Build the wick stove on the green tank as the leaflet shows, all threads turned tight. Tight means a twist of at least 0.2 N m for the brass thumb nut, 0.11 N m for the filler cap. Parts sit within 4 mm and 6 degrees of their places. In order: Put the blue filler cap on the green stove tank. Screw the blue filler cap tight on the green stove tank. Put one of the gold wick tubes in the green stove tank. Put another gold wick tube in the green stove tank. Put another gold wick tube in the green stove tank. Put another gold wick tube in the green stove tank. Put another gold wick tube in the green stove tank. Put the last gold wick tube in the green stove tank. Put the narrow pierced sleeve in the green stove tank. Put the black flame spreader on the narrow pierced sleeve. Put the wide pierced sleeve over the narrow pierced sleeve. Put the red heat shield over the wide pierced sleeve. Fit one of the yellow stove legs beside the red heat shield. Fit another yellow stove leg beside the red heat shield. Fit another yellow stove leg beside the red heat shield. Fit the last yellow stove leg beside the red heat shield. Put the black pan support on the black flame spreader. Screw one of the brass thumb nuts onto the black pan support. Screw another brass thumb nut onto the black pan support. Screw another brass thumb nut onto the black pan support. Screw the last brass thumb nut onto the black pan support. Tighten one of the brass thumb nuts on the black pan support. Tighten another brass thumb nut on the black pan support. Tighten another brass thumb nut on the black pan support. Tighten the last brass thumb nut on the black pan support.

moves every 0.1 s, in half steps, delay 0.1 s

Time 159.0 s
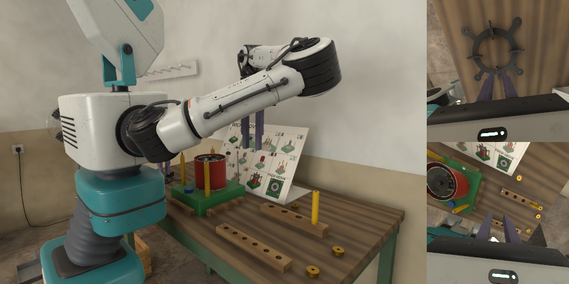C511 R530544433500600501582501442031e543493361 L439591526500600500575500566024e365515537

R594508454e496520456
R594508454e496516464
R590516456e497520468
R586534458e499524474
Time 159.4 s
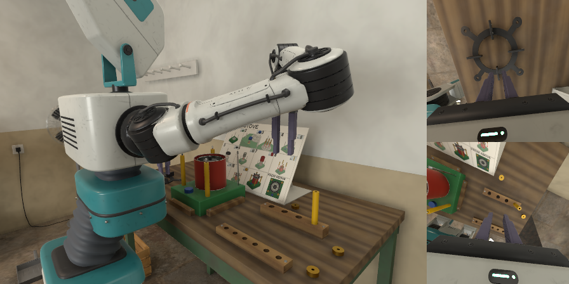C511 R551545423499600500582501442031e542498351 L439591526500600500575500566024e365515537

R574556463
R555576473
R535592484
R516600493
